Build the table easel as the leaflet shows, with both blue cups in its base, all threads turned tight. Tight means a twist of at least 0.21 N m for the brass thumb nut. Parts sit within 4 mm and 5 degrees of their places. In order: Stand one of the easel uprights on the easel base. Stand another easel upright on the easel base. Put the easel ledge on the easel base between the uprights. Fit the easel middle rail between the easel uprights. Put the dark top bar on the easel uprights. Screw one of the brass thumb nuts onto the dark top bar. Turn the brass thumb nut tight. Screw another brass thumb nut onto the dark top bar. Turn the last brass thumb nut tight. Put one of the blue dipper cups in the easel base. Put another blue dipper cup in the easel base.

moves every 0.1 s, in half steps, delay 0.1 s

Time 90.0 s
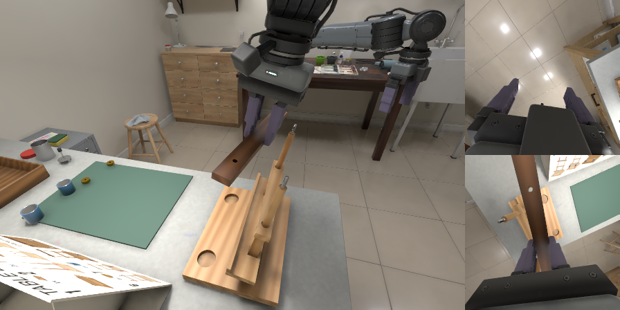C534 R517549336480598506411479541027e473444349 L625572414500600500413500451094e571528484

R563512510504480500500
R535522508502488501500
R511522504
R499516502
R497508501
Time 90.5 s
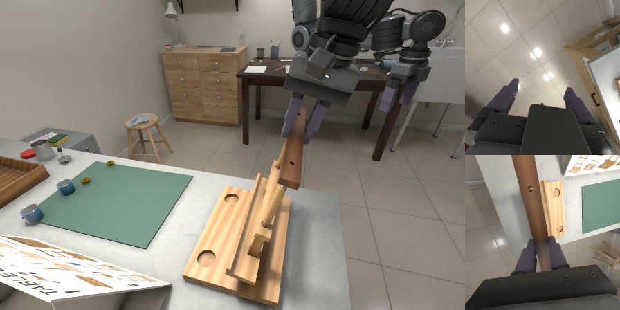C534 R528552338478597506407477528027e483448353 L625572414500600500413500451094e572529484

hold
hold
hold
R500502500
R500506500
R500508500
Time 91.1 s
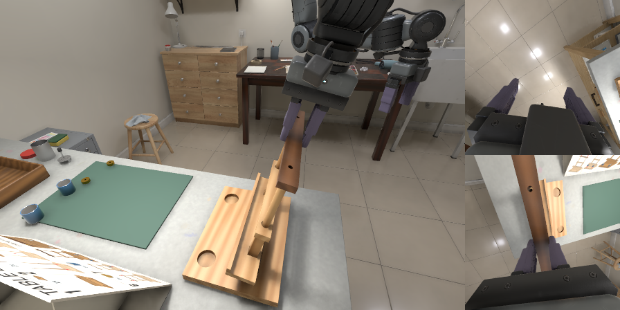C534 R528554338478597506407477528027e483449353 L625572414500600500413500451094e571529484

R498510499
R497510501
R497510501
hold
R500502500
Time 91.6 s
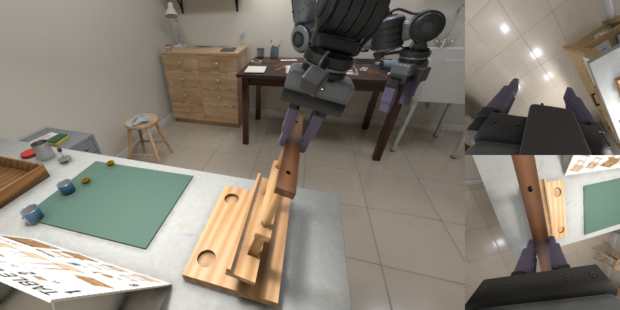C534 R528557338478597506407477528027e483450353 L625572414500600500413500451094e571529484

R500502500
hold
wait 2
R500502500
R498506499
R497514501
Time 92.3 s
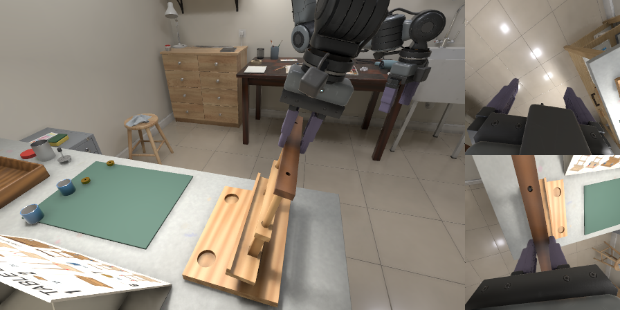C534 R528557338478597506407477528027e483451353 L625572414500600500413500451094e572529484

R497518501
R496516503
R497510501
hold
R497504501
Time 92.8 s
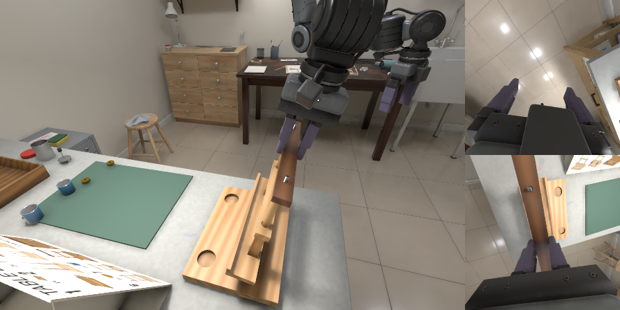C534 R527560338478597506407477528027e483453353 L625572414500600500413500451094e572529484

hold
hold
R499504502500500500515
hold
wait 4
R501492498
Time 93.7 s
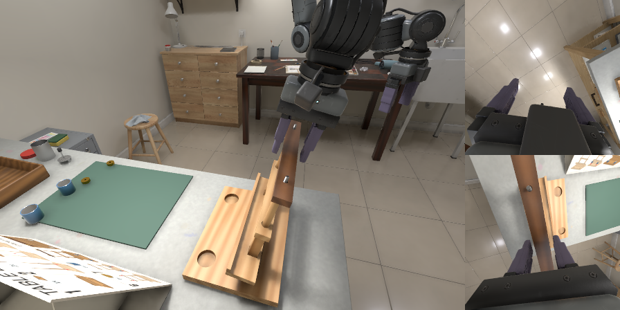C534 R527561339478597506407477528042e483453353 L625572414500600500413500451094e571529484

R504482497
R503468499500498500500
R495454504500496500500
R474452513501490498500
R443462528504484497500
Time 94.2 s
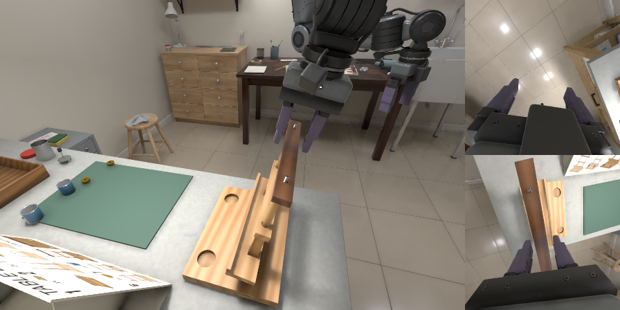C534 R526553339479598506406478526042e478446351 L625572414500600500413500451094e571529484

R418476539505480496500e408462471
R409486543505476496500
R407498542505474496500
R408512540505476496500
R408522538504476497500
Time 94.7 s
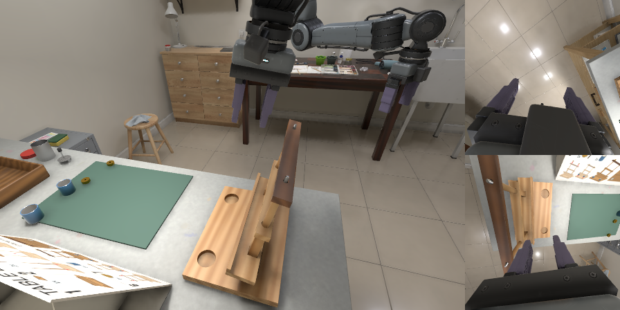C534 R503549350482598505402481504042e452440345 L625572414500600500413500451094e571527483

R409532536502474497500
R409538536502474497500
R500500500500500500500
hold
hold
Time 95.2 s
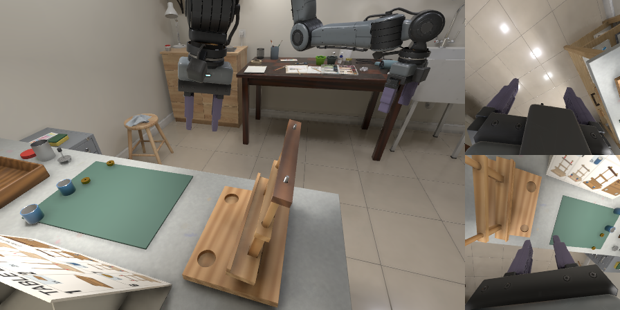C534 R487554356483598503402483490042e441442345 L624573414500600500413500451094e571527483

hold
hold
R501500498
R490510501500496500500
R476522505501492498500
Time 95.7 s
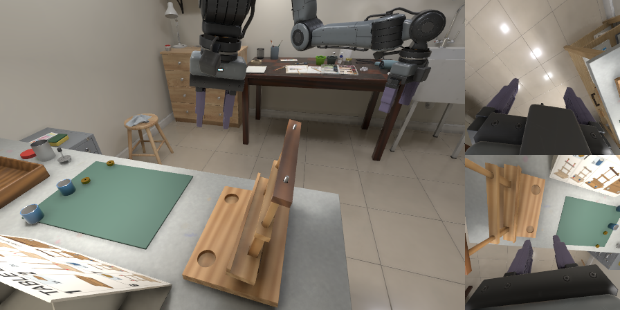C534 R490553355483598503402483491042e442442345 L625572414500600500413500451094e571527483

R500500500500500500500
hold
hold
hold
hold
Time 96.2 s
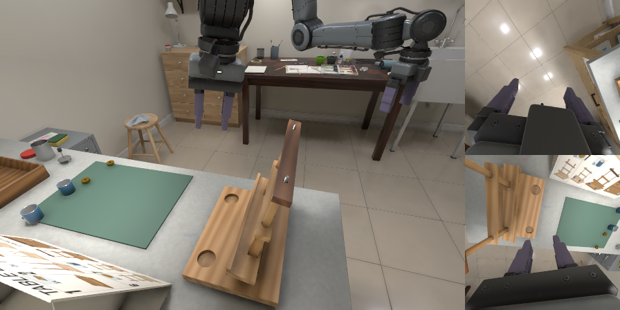C534 R489553355483598503402483491042e442443345 L625572414500600500413500451094e571527483

R499502502 L500502500
R489510503500496500500 L500514500
R475520504501490498500 L500532500
R458538506502482497500e459528504 L498558499e491500495
R440556510504474497500e440546510 L498574499e472502480
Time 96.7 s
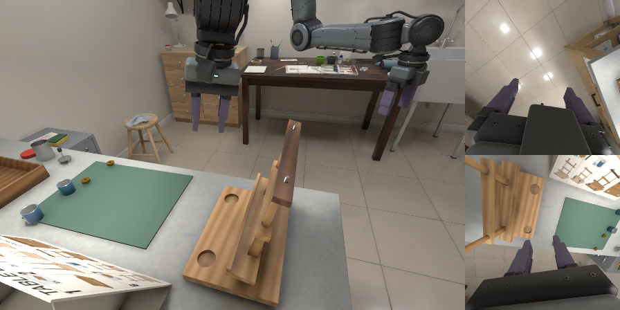C534 R485557356483599503402484485042e437446346 L625578414500600500413500451094e569528482

R429566513505470496500e426558518 L499562502
R426568513503470495500e424546521 L499542502
R423568514503470495500e424546528 L500520500
R426566513503468495500e428538530 L501504498
R424564517503468495500e429536536
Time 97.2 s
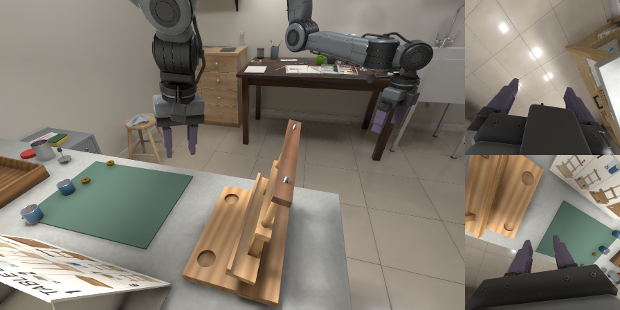C534 R465575359486599502410489457042e417459352 L625590414500600500413500451094e565528479

R420560519503470495500e430528539
R418552523503470495500e430520543
R419546526502468497500e435512542
R417540529502470497500e436506544
R416534535502470497500e434500548
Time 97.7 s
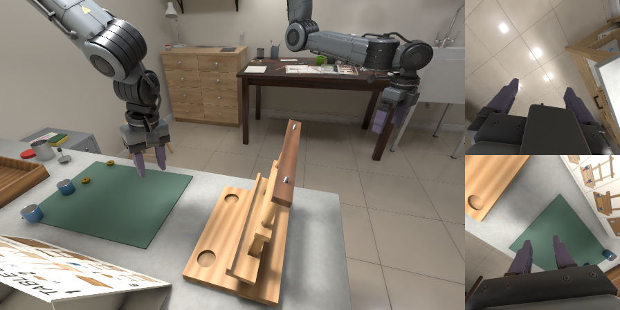C534 R445589365489599501425493434042e403464361 L625590414500600500413500451094e565528479

R412528538500470496500
R412524542500470496500
R411520544500470496500
R410518546502470497500e452486549
R408518545502470497500e457488547
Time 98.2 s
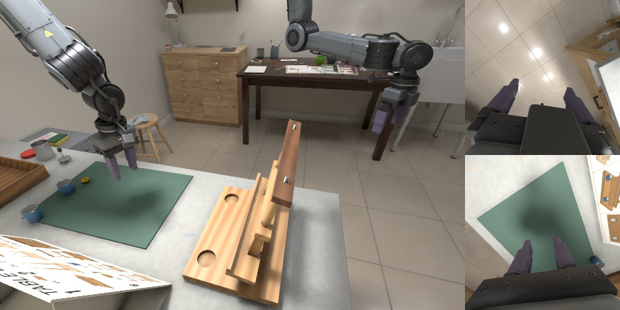C534 R421597376493600500446496416042e387462374 L625590414500600500413500451094e565528479

R408518545500470496500
R411518544500470496500
R411518544502470497500
R410518546502470497500
R408518545500472496500e490506517
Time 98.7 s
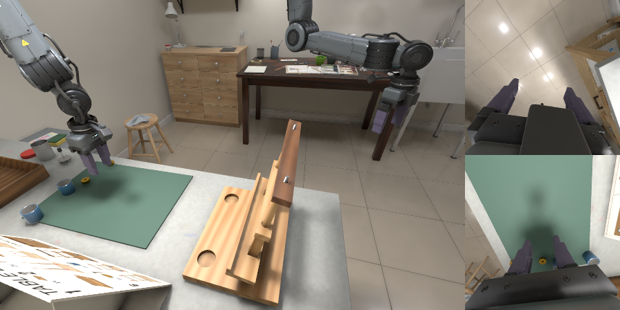C534 R393603390496600500476499403042e379459384 L625590414500600500413500451094e565528479

R408518545500472496500e493514517
R413520545502472497500e497522514
R430530534501476498500
R449538526499482497500
R473538515499490497500
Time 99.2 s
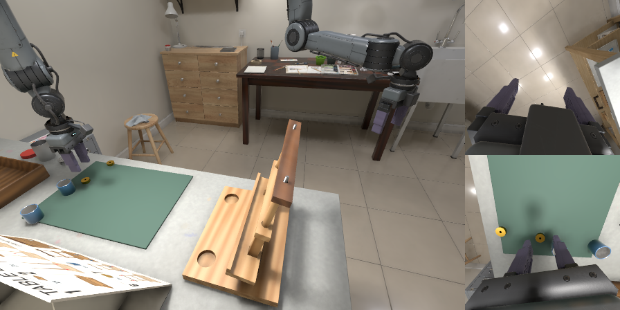C534 R371609400499600500499500400042e378465387 L625590414500600500413500451094e565527479

R493534505
R500520500
hold
hold
hold
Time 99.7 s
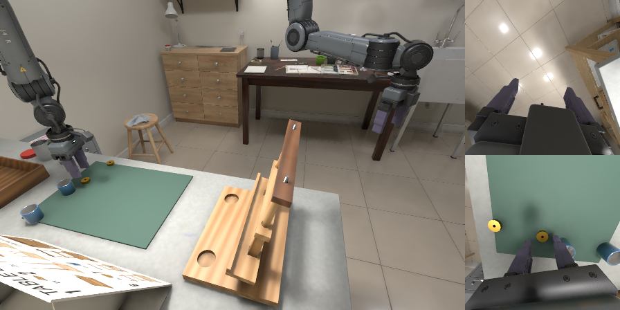C534 R368616402500600500504500400042e381473387 L625590414500600500413500451094e565527479

R501508498
R500518500
R502528501
R502534501501500503500
R501536498
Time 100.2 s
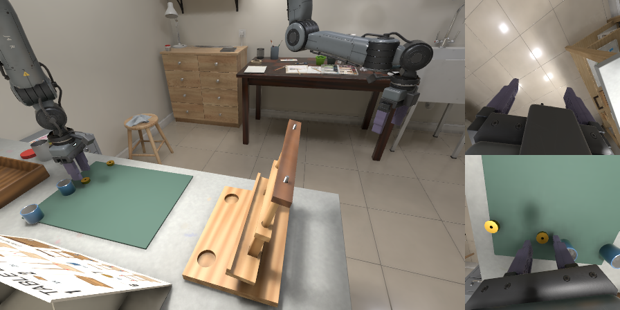C534 R368620402500600500503500400042e383479388 L625590414500600500413500451094e565527479

R500532500
R499522502
R500514500
hold
hold
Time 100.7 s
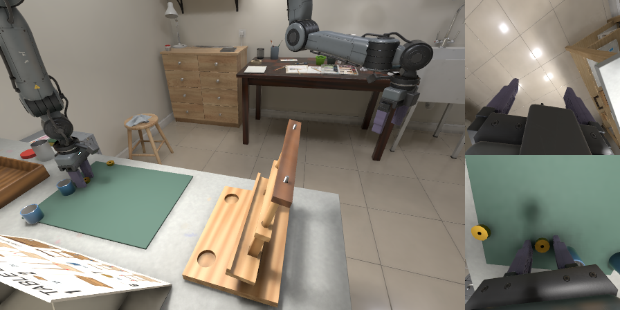C534 R368627402499600500503500400042e386485389 L625590414500600500413500451094e565527479

hold
hold
hold
R500500500500500500492
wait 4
R500500500500500500492
hold
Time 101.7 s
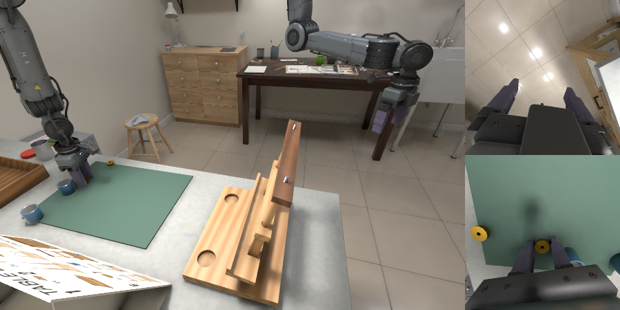C534 R368627402499600500503500400034e386484389 L625590414500600500413500451094e565527479

R500500500500500500492
hold
hold
R500492500
R500474500500500500492
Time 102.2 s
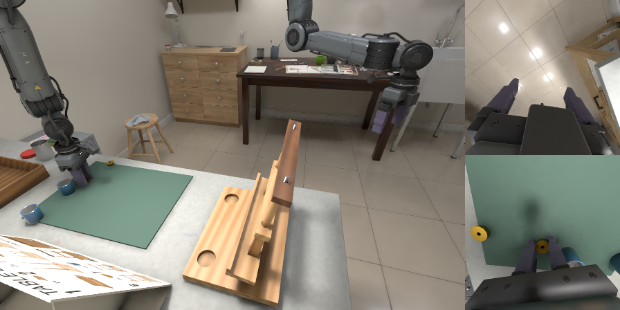C534 R368627402499600500503500400026e385484389 L625590414500600500413500451094e565527479

R515460494500498500500
R544454488502492501500
R570452482502486501500
R585454479502484501500
R588456478503482502500
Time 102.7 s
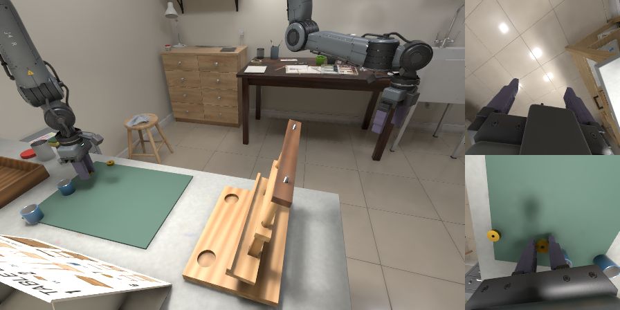C534 R377616400498600500509501400026e382472385 L625590414500600500413500451094e565527479

R589456477503482502500
R589456477503482502500 L500500500
R590458479503482502500
R589458477503484502500
R589456477503484502500
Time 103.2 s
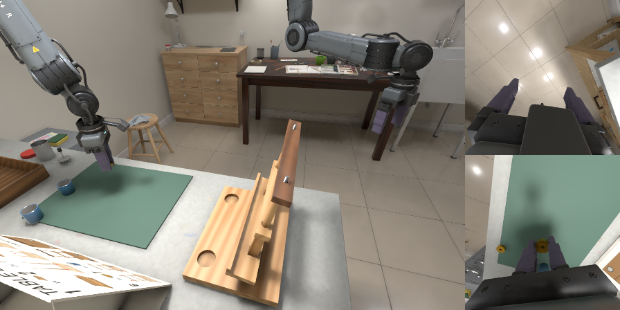C534 R402604394496600503526504404025e380462383 L625590414500600500413500451094e565527479

R589456477503482504500
R588458478503482504500
R590458479503482502500
R591456478503482502500
R589456477503484504500e545520457
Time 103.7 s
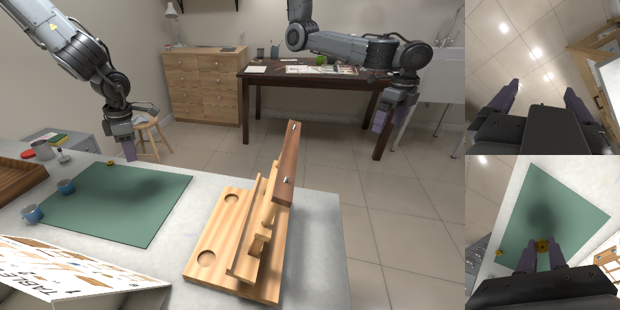C534 R427591387493600504542507410025e384462378 L625590414500600500413500451094e565527479

R589458477504484505500
R589456477503482502500
R588456478503482502500
R588458478503482504500
R591458478503482504500
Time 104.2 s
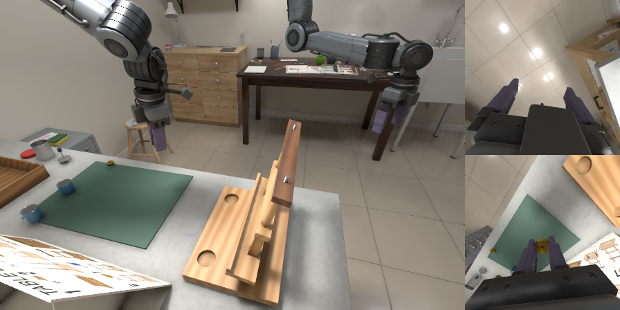C534 R452579381490599506557510418025e398468366 L625590414500600500413500451094e565528479

R591456478503482504500
R589456477503484504500e598486448
R589456477503484502500e608460446
R590456475503482502500e614444452
R588456478503482504500e616438462
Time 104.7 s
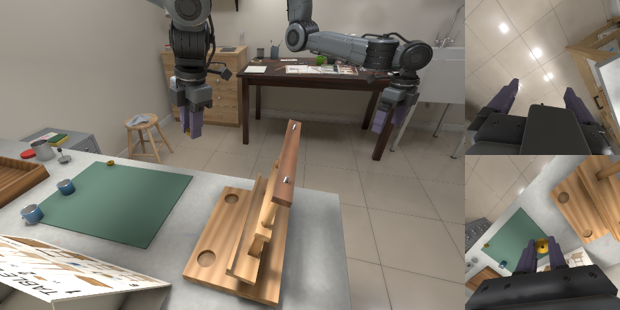C534 R479565373486599506571514431025e430463349 L625590414500600500413500451094e565528479

R588456478503482504500e611434473
R589456477503482502500e605436485
R589456477503482502500e599446496
R591460478503482502500e597448504
R592466476503484502500e594454512
